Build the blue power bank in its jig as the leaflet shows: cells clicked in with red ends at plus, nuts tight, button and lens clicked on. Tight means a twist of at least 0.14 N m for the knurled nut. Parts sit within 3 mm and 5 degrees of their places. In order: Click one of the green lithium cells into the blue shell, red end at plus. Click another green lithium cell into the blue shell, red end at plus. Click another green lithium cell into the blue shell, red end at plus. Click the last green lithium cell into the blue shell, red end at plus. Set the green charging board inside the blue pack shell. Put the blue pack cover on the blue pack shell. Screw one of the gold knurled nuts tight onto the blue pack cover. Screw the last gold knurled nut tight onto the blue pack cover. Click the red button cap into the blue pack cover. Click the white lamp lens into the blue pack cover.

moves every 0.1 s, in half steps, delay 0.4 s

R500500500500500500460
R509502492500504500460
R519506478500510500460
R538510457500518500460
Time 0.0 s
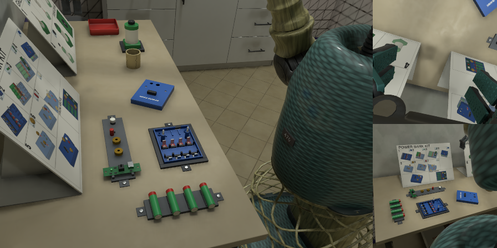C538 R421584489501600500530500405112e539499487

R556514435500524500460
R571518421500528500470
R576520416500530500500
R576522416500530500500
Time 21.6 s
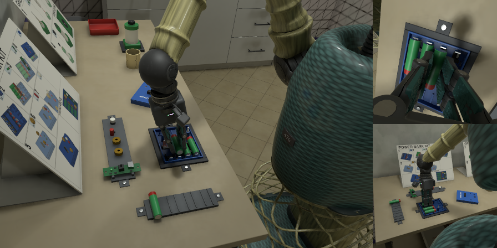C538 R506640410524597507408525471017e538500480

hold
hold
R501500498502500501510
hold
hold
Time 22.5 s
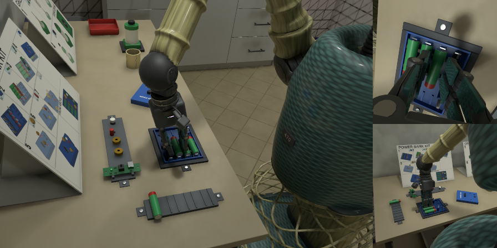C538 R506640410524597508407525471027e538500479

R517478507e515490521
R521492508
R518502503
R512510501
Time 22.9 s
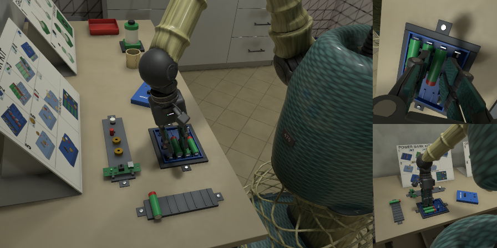C538 R506637410524597508407525471027e539500480

R506516502
R502518501
R502524501
R502522501
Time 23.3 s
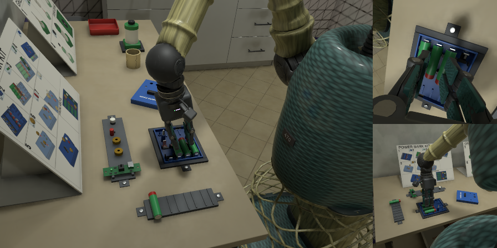C538 R510636411523597508407525471027e541498482

R502518501
hold
hold
hold
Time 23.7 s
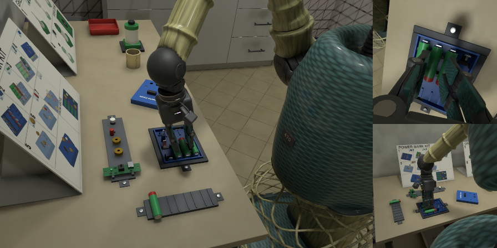C538 R510638411522597507407524471027e541498481

R506494502
R506474500e505496518
R499468489498500499500
R491474472497500503500
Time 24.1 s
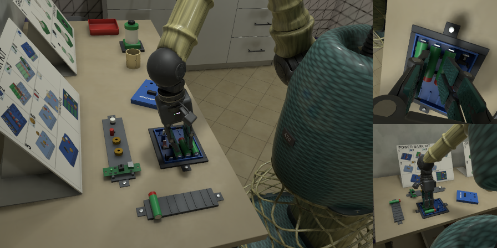C538 R509638411522597507407523471027e541498480

R484484441498500508500
R477490414497500512500
R473494400496500513500e501508425
R472498396496500513500e498514422
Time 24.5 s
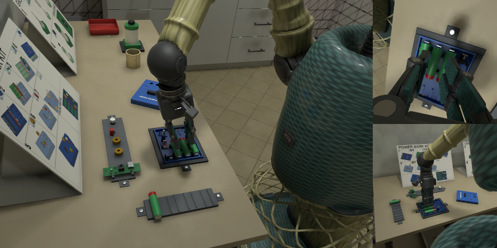C538 R509633409522597506407523471027e543497482

R472504396496500513500e498518420
R472508394494500513500
R473510399494500513500
R475514407494500513500
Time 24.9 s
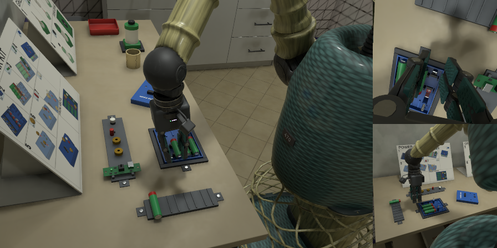C538 R505632392514599505406515470027e544498471

R481518430495500511500
R488518457496500507500
R495510482
hold
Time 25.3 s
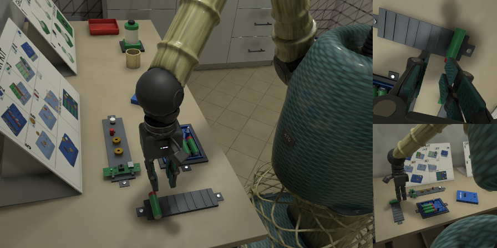C538 R499634370505600502405506470027e544502453

R500500500499500502500
hold
R500504500
R502516501e490506499
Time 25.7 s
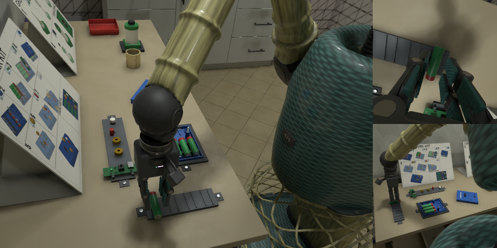C538 R496636362501600500405501470027e545505444

R502528501
R500528500
R501520498
R500510500
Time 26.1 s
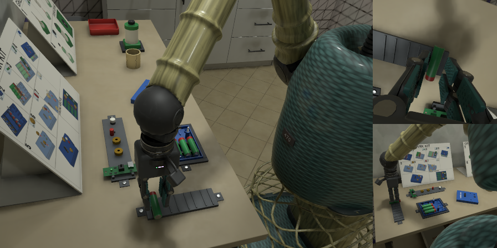C538 R496637362501600500405501470027e545505443

hold
R500500500
hold
R500498500500500500473
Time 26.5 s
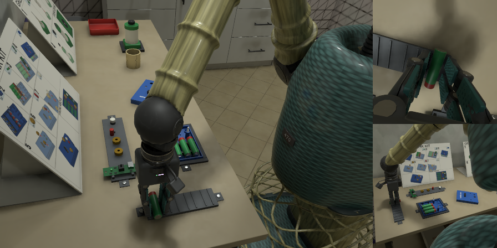C538 R496642362501600500405501470027e543508441

hold
R500500500
hold
R500498500
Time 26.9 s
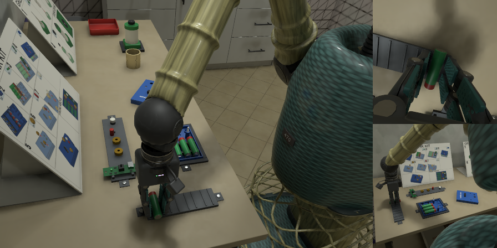C538 R496643362501600500405501470027e543508441

R500486500
R501474502
R502470515501500498500
R503476534502500494500
R505478568503500488500e483484566
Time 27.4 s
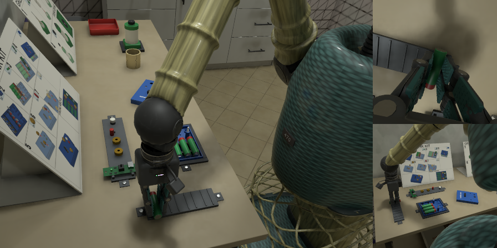C538 R496642362501600500405501470017e543507442

R508480600504500485500e478480589
R509484619505500483500e480482598
R510492624507500483500e482486597
R511498622507500483500e483490593
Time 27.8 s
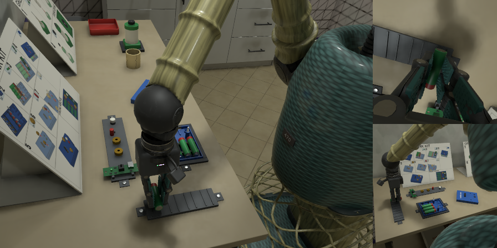C538 R497637365502600501405502470017e544505446

R508504615506500485500e486494583
R508512586506500487500e485502558
R505516554505500491500e485506529
R503512524
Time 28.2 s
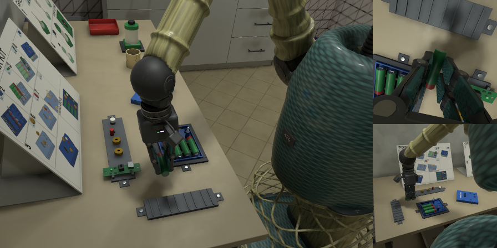C538 R499634392515599504406515470017e539500472

R500504506502500499500
hold
hold
hold
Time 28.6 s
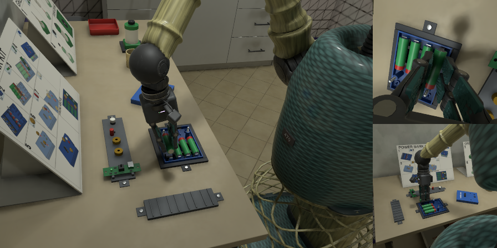C538 R500636407523597506407523471017e537501480

R500506500
R501512498
R501514498
R500512500
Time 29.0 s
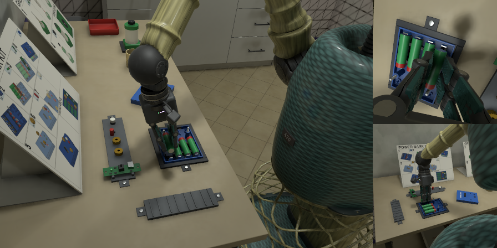C538 R500636408523597507407524471017e536501480

R500510500
R500508500
hold
R500502500
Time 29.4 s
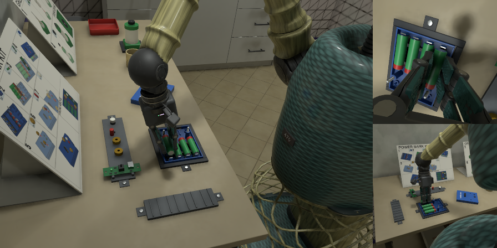C538 R500639408523597507407524471017e536502479

hold
hold
R500500500500500500510
hold
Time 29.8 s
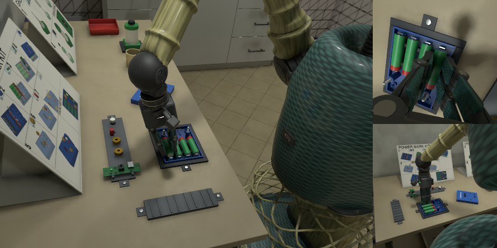C538 R500640408523597507407524471017e535502478

hold
R502498499
R502496499
R500484500
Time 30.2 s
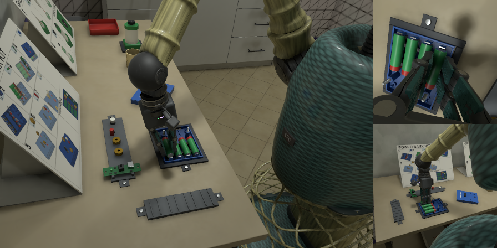C538 R500641408523597507407524471017e535502478

R502470501e510494517
R510472503e513492520
R519484506e513492512
R521498506e511494505
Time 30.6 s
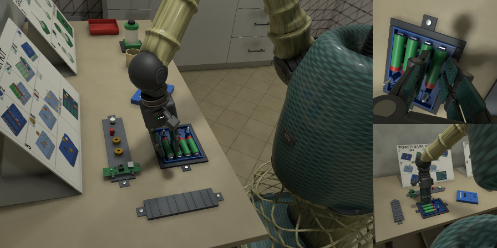C538 R500640408523597507407524471027e535502478

R515506504e504496499
R508514502e497502495
R502518501e492506493
R502520501e490508491
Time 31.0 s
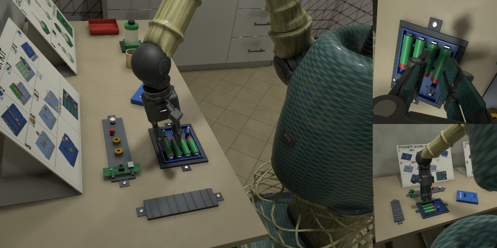C538 R502635409523597507407524471027e538500481

R502522501e488508490
R502518501e490508493
Re491506495
hold
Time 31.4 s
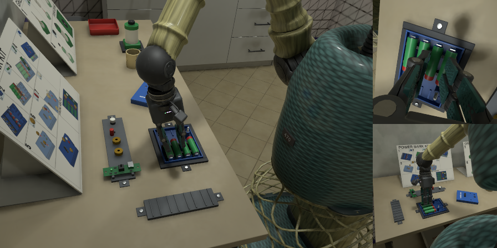C538 R504637409523597507407524471027e538500481

hold
R506494502
R506474502501496496500
R502472501501480498500
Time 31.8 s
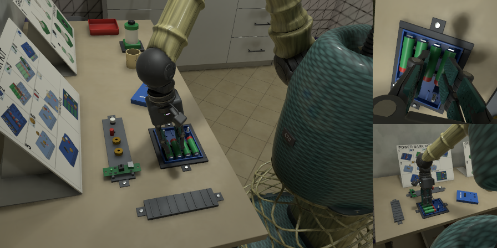C538 R504638409522597507407523471027e538500480

R499480498500458500500
R492490493498432501500e477512516
R488490490497414503500e467518522
R484490489497404503500e467520522
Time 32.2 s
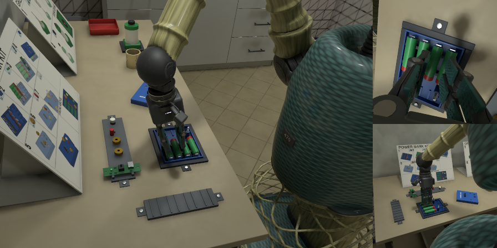C538 R504636409523597507408524470027e539500481

R483492487497402503500e467520522
R484494485495404503500e465522527
R483496487493404502500e461524533
R481496486494404500500e460528536
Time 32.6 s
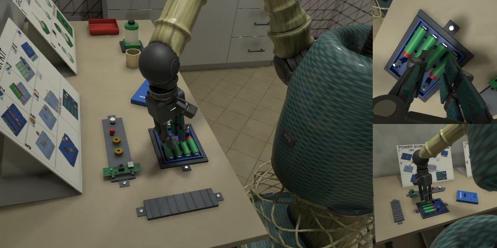C538 R503633408516598515430522432027e535502484

R482496484496404499500e457534540
R482498484496402499500e454538543
R484498485494402498500e453542547
R484500485495402496500e451546546
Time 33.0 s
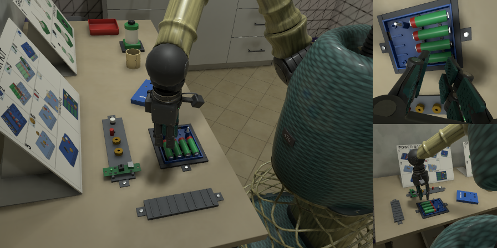C538 R499631406502598518493518402027e527506490

R484500485497404497500e451552546
R482500484497404497500e452554544
R484500485497402495500e450558542
R484500485497404495500e452560536
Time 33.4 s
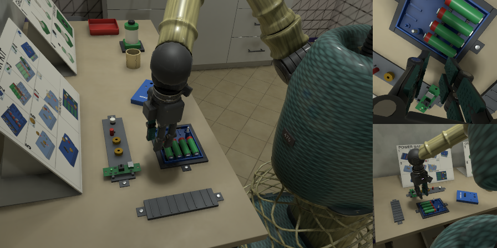C538 R495631402492599512561514422027e518514499

R484502485499402496500e454562530
R484502485501402496500e458560521
R484502485501402496500e460560516
R484504485501404496500e462558508
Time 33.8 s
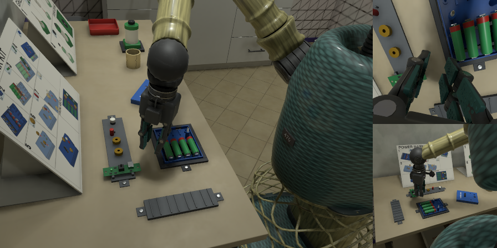C538 R491631399490599502598510481027e507526508

R484504485503402497500e464554502
R485504485505402497500e466552494
R485506485504402499500e469548491
R485510487504402499500e474544490
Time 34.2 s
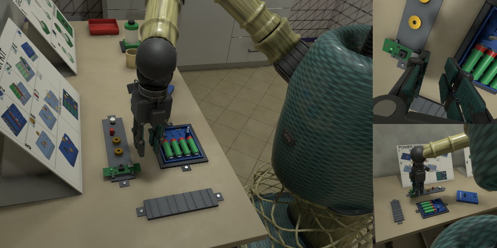C538 R487631395495600496581506558027e496542513

R486512490504406499500e477540487
R492510491504424501500e482532491
R497508495502444501500
R501504498500470500500
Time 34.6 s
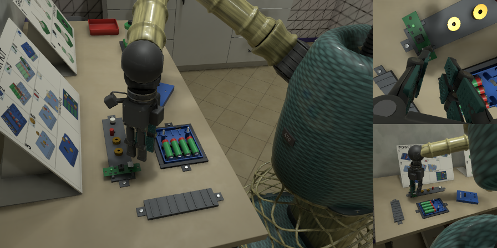C538 R484632393499600497531503595027e491550512

R500502500500490500500
hold
hold
R500516500500498500500
